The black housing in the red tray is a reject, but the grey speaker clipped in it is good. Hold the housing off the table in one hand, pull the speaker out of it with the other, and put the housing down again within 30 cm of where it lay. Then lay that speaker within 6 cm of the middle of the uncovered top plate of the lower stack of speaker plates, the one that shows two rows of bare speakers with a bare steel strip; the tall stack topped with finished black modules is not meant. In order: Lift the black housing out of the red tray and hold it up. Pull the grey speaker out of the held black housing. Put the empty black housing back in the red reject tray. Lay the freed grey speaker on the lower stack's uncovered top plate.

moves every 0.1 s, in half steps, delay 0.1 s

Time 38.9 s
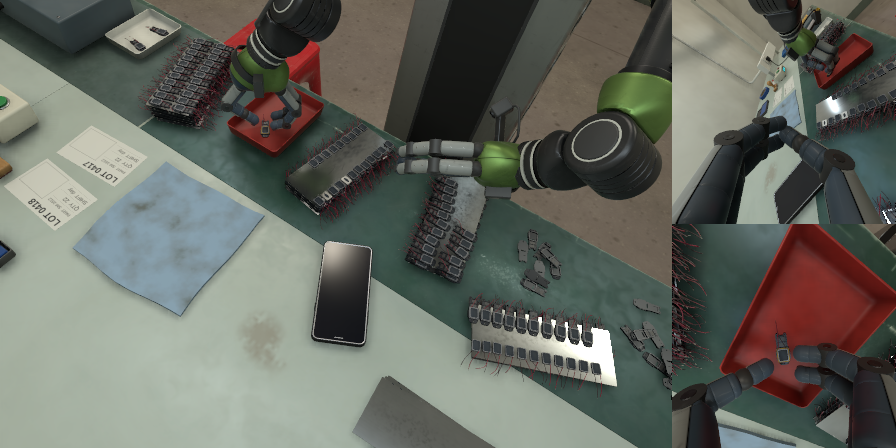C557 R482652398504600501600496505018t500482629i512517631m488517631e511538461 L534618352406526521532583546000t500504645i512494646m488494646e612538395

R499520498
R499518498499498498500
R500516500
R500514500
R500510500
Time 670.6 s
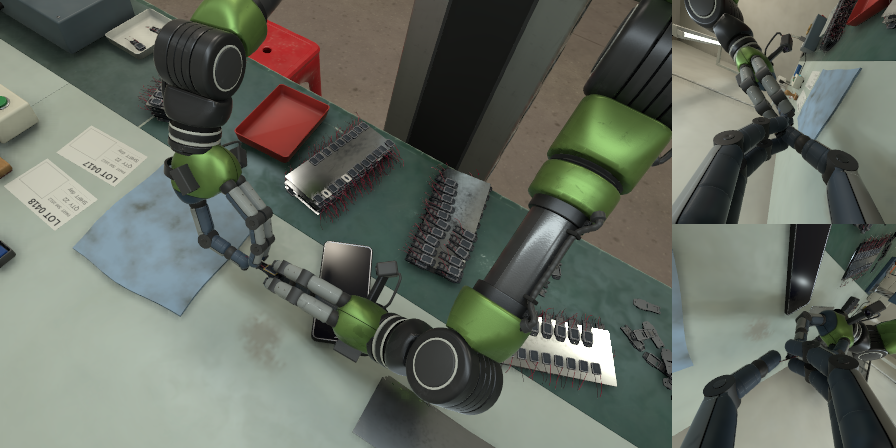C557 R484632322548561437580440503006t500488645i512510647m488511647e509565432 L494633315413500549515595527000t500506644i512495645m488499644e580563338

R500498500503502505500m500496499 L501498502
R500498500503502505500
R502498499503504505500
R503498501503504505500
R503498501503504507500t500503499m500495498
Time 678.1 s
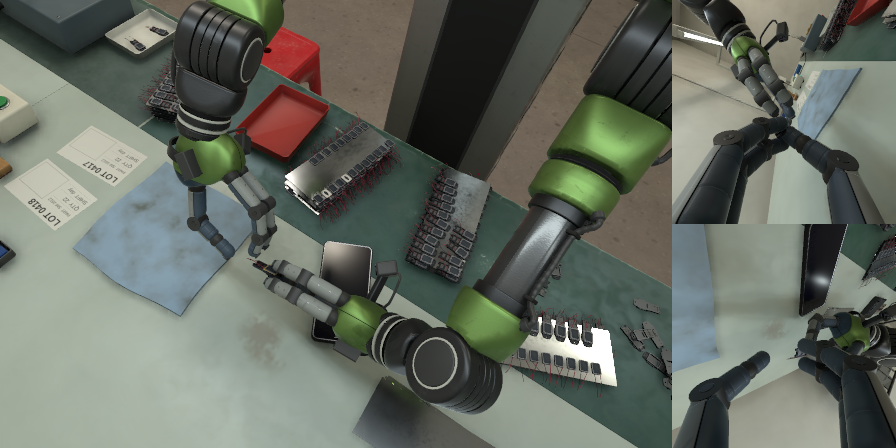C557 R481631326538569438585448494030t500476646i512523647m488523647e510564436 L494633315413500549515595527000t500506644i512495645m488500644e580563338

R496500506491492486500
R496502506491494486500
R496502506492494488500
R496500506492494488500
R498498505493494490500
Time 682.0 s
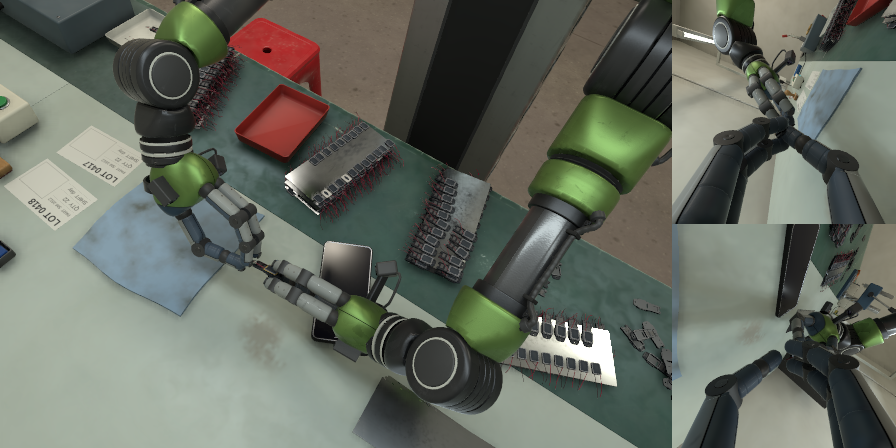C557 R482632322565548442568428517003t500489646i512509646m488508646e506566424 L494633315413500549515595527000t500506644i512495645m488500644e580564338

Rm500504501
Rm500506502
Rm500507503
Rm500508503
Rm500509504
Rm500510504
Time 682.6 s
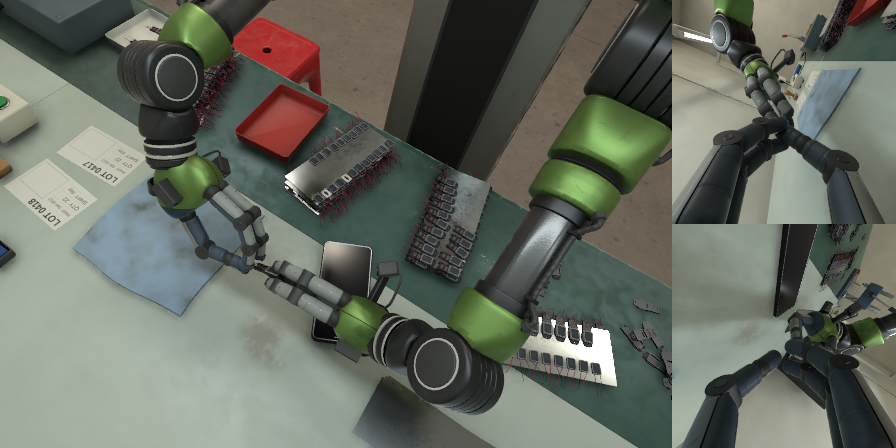C557 R483632321565548442568428517002t500489646i512509646m488506644e506566424 L494633315413500549515595527000t500506644i512495645m488500644e580564338

hold
Rm500511505
Rm500512505
Rm500512505
R502500504m500513505
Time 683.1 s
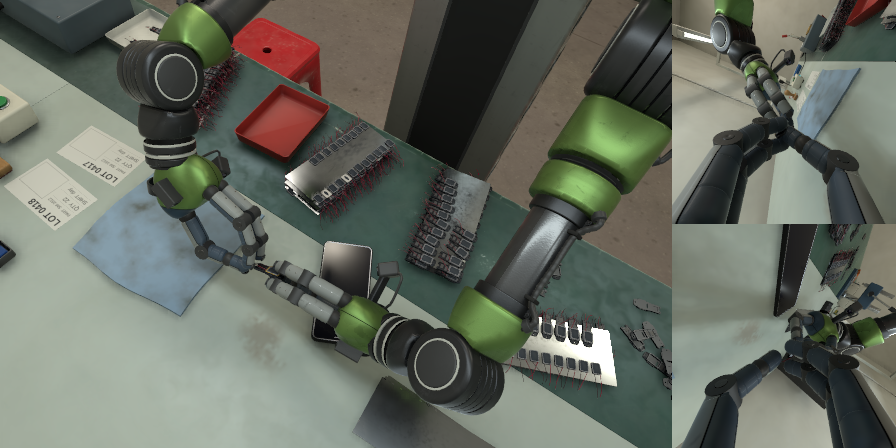C557 R483632321565548442568428517003t500489646i512509646m488507645e506566424 L494633315413500549515595528000t500506644i512495645m488500644e580564338

R500500504
R498500505m500513505
R496500506m500513504
hold
Rm500512503
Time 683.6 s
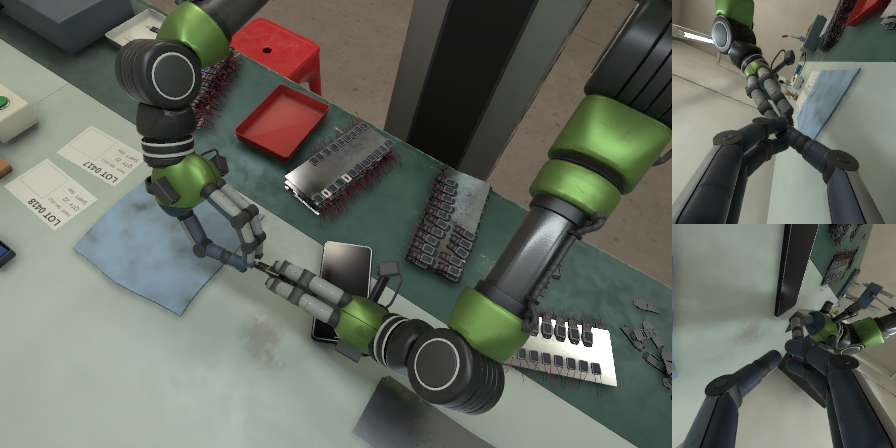C557 R482632322565548441568428517004t500489646i512509646m488511647e506566424 L494633315413500549515595528000t500506644i512495645m488500644e580564338

hold
Rm500509502
Rm500508502
hold
Rm500507502
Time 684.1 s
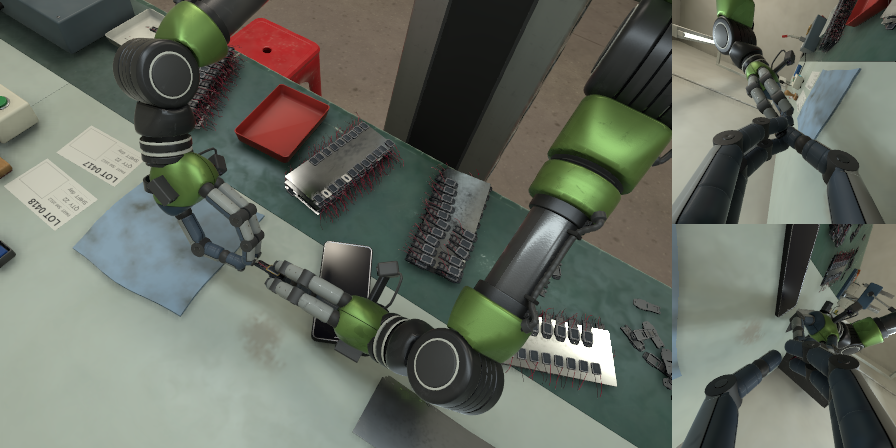C557 R482632322565548442568428517005t500489646i512509646m488512647e506566424 L494633315413500549515595528000t500506644i512495645m488500644e580564338

Rm500506502
hold
R504498500m500506502
R504498498m500505502
R504496498
R503496496m500505502
Rm500505502
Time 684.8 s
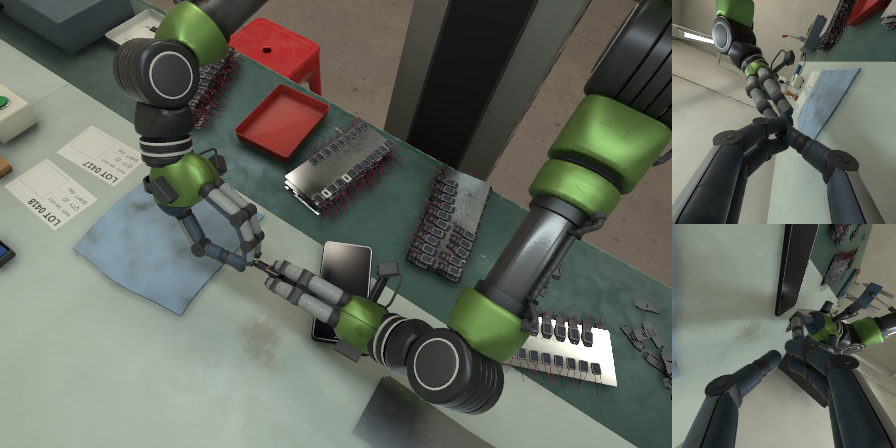C557 R482632322565548442568428516005t500489646i512509646m488511647e506566424 L494633315413500549515595528000t500506644i512495645m488500644e580564338

Rm500504502
Li500511495
hold
hold
R505500502
hold
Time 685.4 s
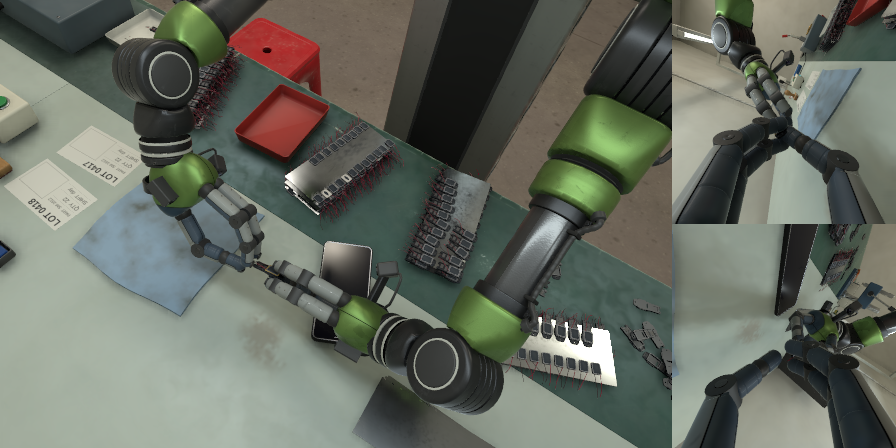C557 R482632322565548442568428517004t500489646i512509646m488510647e506566424 L494633315413500549515595528000t500506644i512495645m488500644e580564338

R508502503m500504502
hold
R507500501m500505502
R507500501
hold
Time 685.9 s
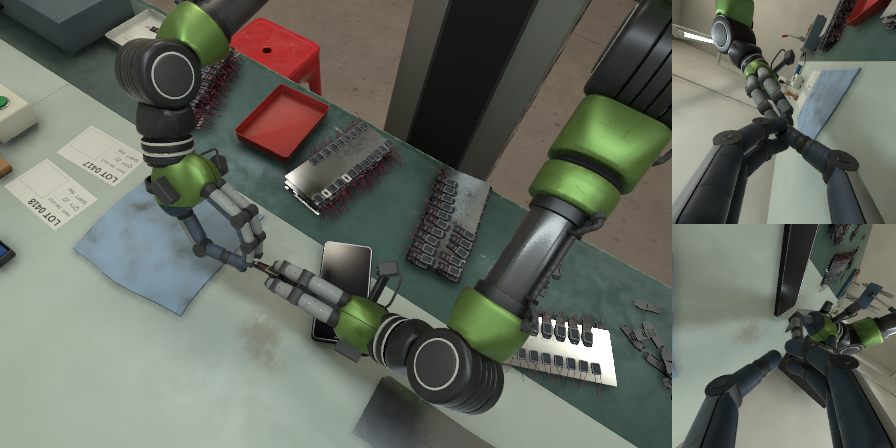C557 R482632322565548442568428517003t500489646i512509646m488508646e506566424 L494633315413500549515595527000t500506644i512495645m488500644e580564338

Rm500507502
hold
Rm500508502
hold
R504498503m500509503
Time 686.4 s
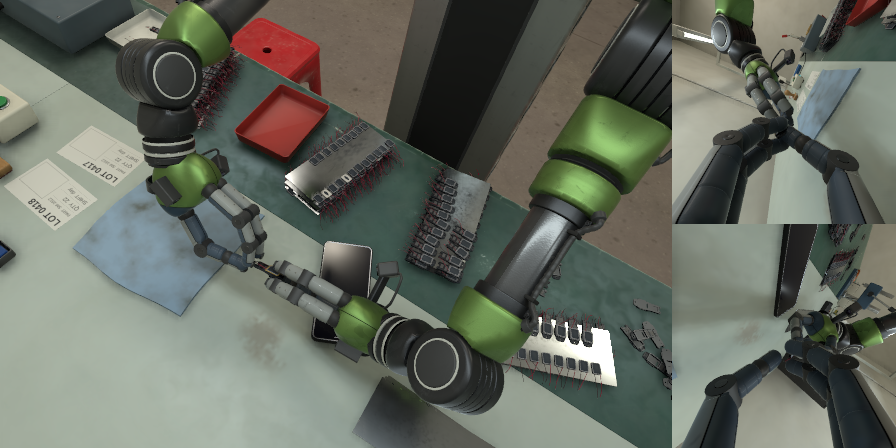C557 R482632322565548442568428517003t500489646i512509646m488508646e506566424 L494633315413500549515595527000t500506644i512495645m488500644e580564338

R504496503
R504494505
Rm500509504
hold
Rm500509504
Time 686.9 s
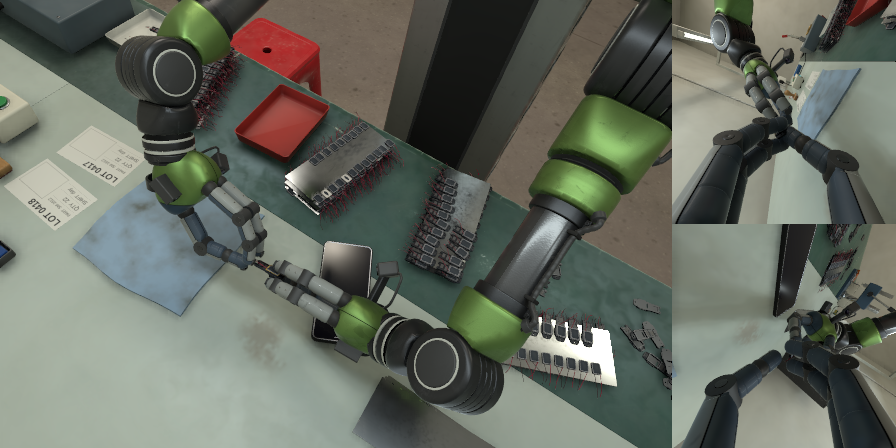C557 R482631322565548442568428517004t500489646i512509646m488509646e506566425 L494633315413500549515595528000t500506644i512495645m488500644e580564338

hold
Rm500510503
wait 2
R503502501497494493500
R500504500491490486500m500502501 Lt500491497i500509496m500504499
R495506498489486481500m500494498 Lt500494498i500508497m500502499
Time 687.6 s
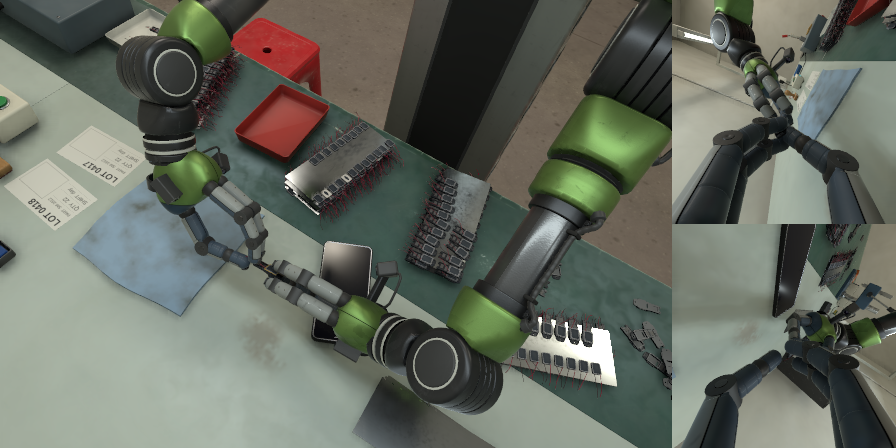C557 R483632322567547442566427518008t500489646i512510646m488518649e506566424 L494633315413500549515595527000t500506644i512495645m488500644e580563338

R493508499486486480500m500493498
R493508499485486478500
R493508499486486480500m500497499
R496504500490490485500
R498502501
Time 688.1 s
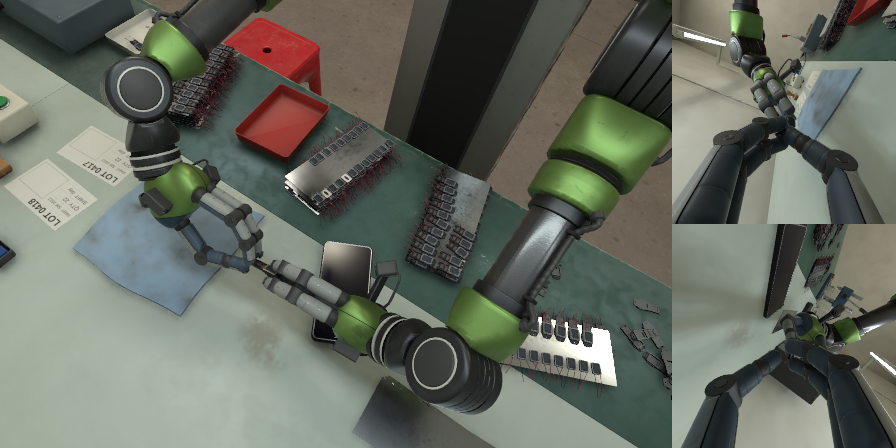C557 R482633322578532446553421530004t500489646i512510646m488511647e500566416 L493633315413500549515595527000t500506645i512494646m488499644e580564338

hold
hold
hold
R499498503
R496498502
hold
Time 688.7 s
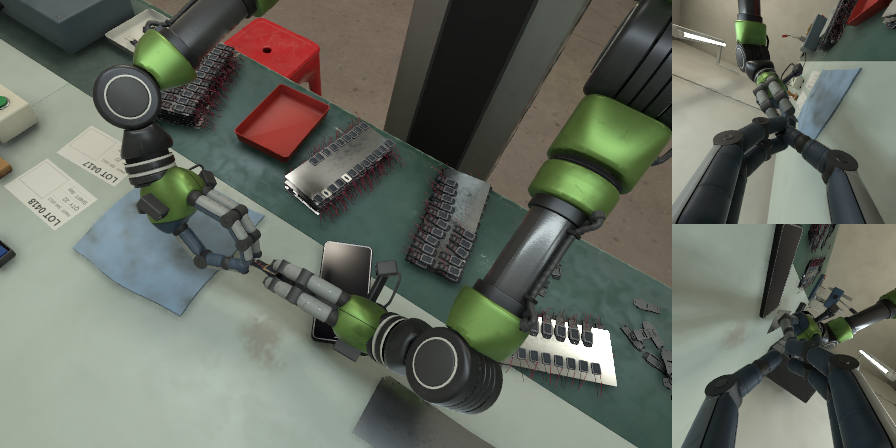C557 R482633322579529446551420532004t500489646i512510646m488510647e499566415 L494633315413500549515595527000t500506645i512494646m488499644e580564338

R496500502
hold
hold
hold
R499498503501502502500t500496500i500505500m500504500
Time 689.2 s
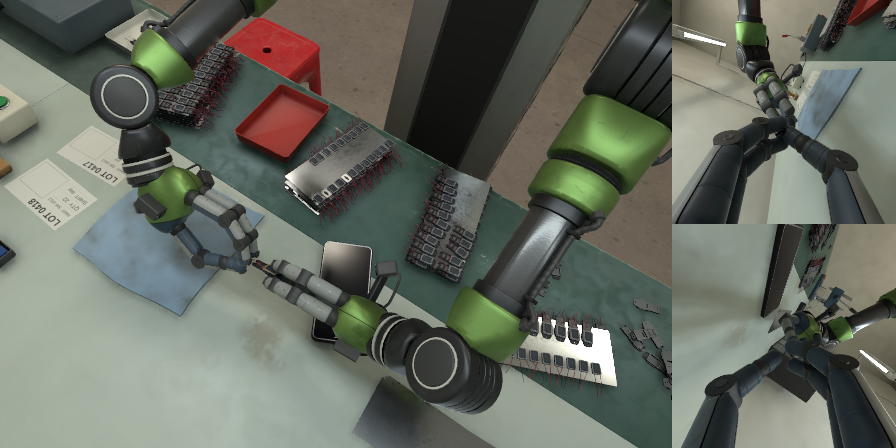C557 R481633322579529446551420532004t500489646i512510646m488510647e499566415 L494633315413500549515595527000t500506645i512494646m488499644e580564338

R499496503502502504500t500488500i500512500m500512500
R498496505503504507500
R500496504503504507500i500508500
R500498504504506509500
R500496504503506507500
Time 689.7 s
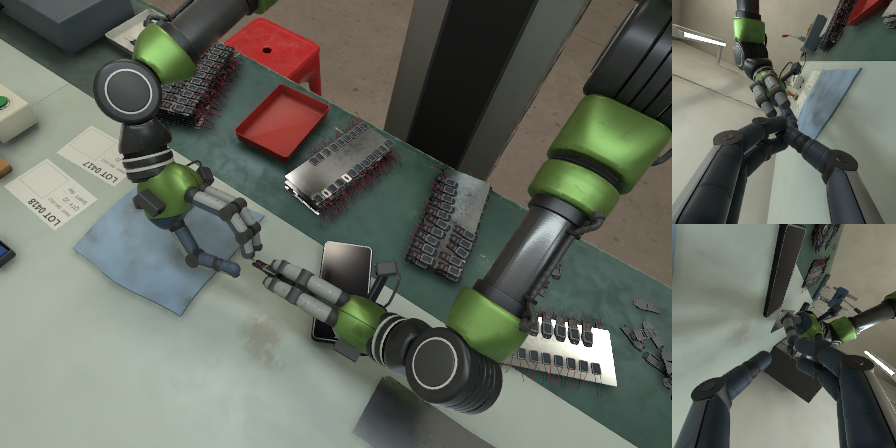C557 R480633323577533445555421529027t500477646i512521646m488522647e500566417 L494633315413500549515595527000t500506645i512494646m488499644e580564338

R498496505504506509500
R498496505503506507500
R500498504504506509500
R499498503503504507500
R499496503504504509500
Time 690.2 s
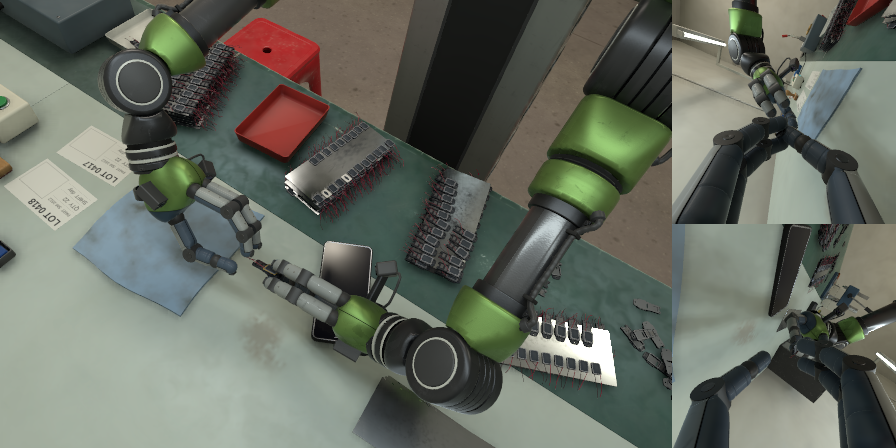C557 R480633323573539443560424525028t500477646i512522646m488522647e503566420 L494633315413500549515595527000t500506645i512494646m488499644e580564338

R497496504506504508500
R498496505506506508500
R498496505503506507500
R500498504503506507500
R500496504503506507500
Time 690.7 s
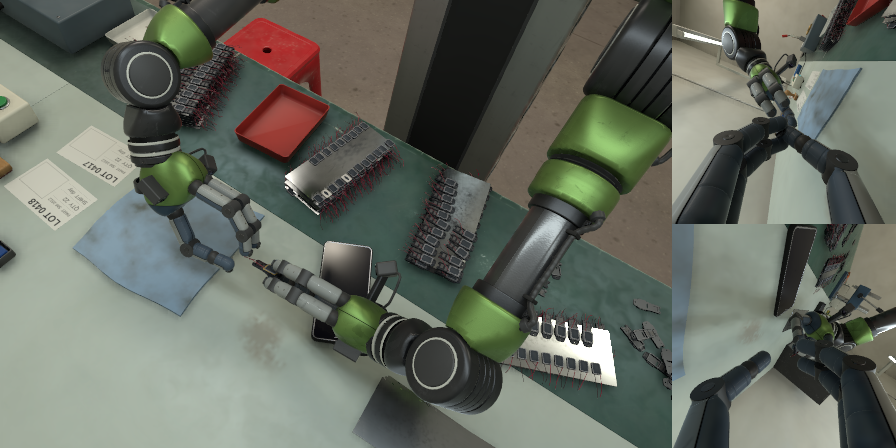C557 R479632324568544442565427520028t500477646i512522646m488522647e505566422 L494633315413500549515595527000t500506645i512494646m488499644e580564338

R500498504506506508500
R500496504506506508500
R497496504504504509500
R497496504504504509500
R497496504503504507500
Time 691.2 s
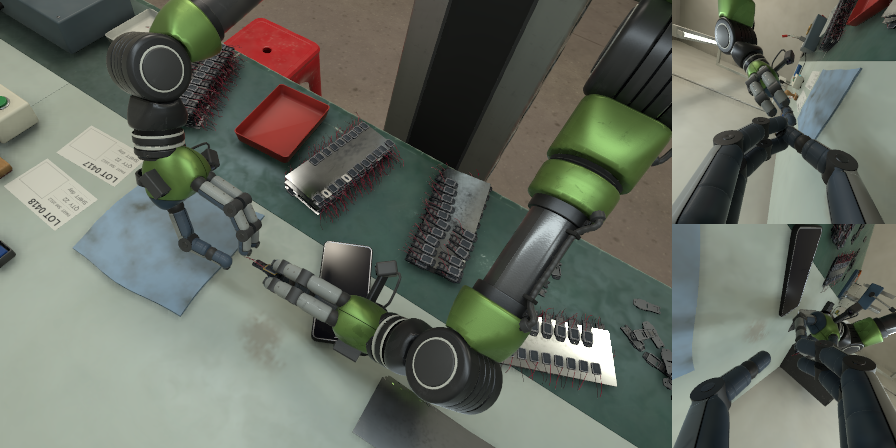C557 R478632324564550441569430516028t500477646i512522646m488522647e506566424 L494633315413500549515595527000t500506645i512494646m488499644e580564338

R500498504503504507500
R500498504503504505500
hold
hold
hold
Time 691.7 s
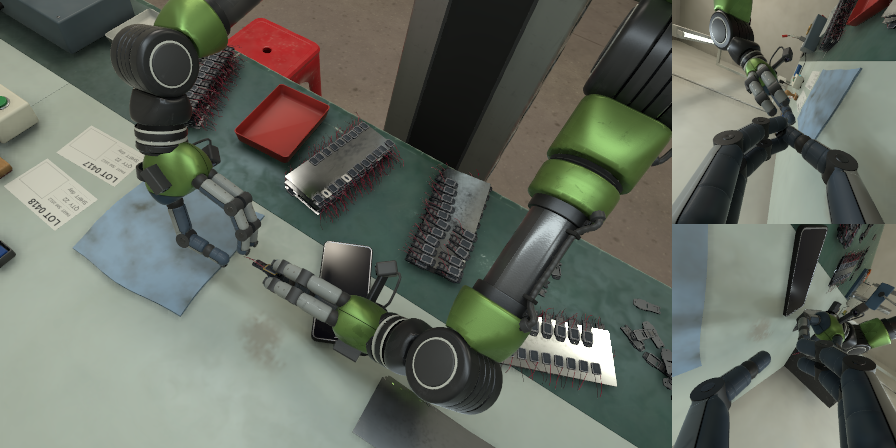C557 R478632325561553441572432513028t500477646i512522646m488522647e507566426 L494633315413500549515595527000t500506645i512494646m488499644e580563338

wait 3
R502500499501498497500t500506500i500492500m500494500
R502500499503498496500i500490500
R502500499504498494500t500506500i500495500m500494500
R502500499506498493500t500506500i500496500m500494500
R502498499506496493500t500504499i500497500m500497499
R503498496506496493500t500513494i500489496m500490496
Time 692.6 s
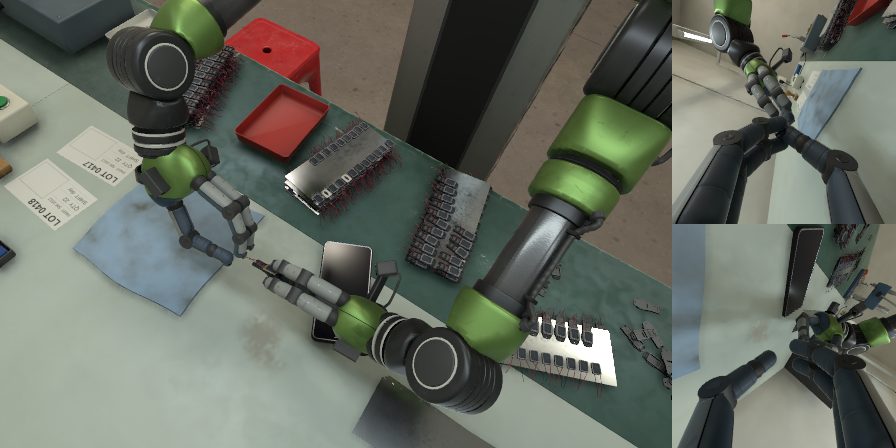C557 R478632324563552443570429512012t500485646i512514647m488514647e506566424 L494633315413500549515595527000t500506645i512494646m488499644e580563338

R501498497506496493500t500505498i500497499m500496499
R504500498506496493500t500509496i500494497m500492497
R502500499506496493500t500496502i500502501m500502501
R502498499506496493500t500494503i500504502m500504502
R501498497505496496500
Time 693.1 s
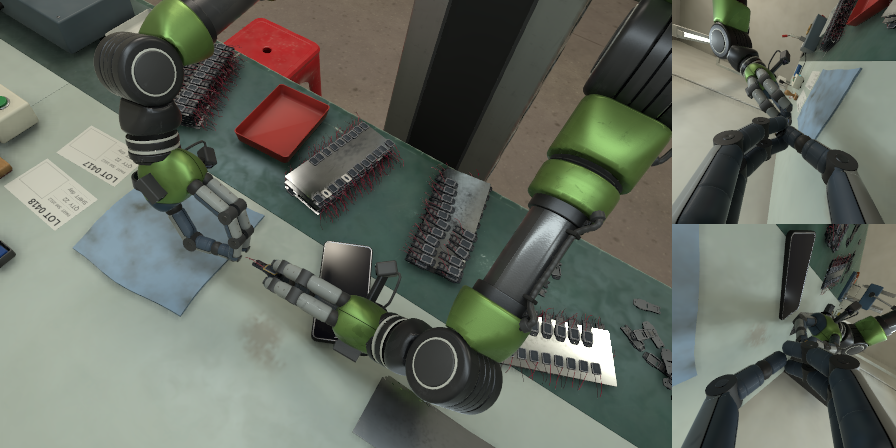C557 R479632324567551447566426511000t500492643i512508645m488508645e504566421 L494633315413500549515595527000t500506645i512494646m488499644e580564338

R502500499505496496500
R502500499
hold
hold
hold
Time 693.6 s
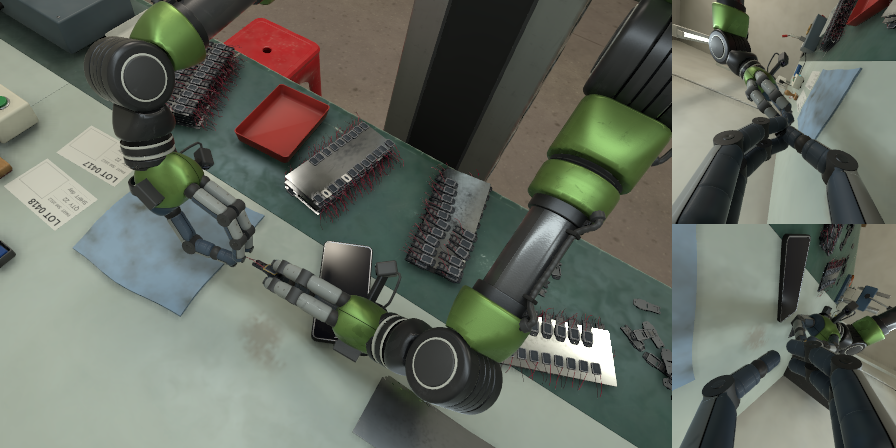C557 R479632323569551449564424511007t500487645i512511646m488512647e502566419 L494633315413500549515595527000t500506645i512494646m488499644e580564338

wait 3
R506498499
R510498498
R515498495
R515496495
R516496492
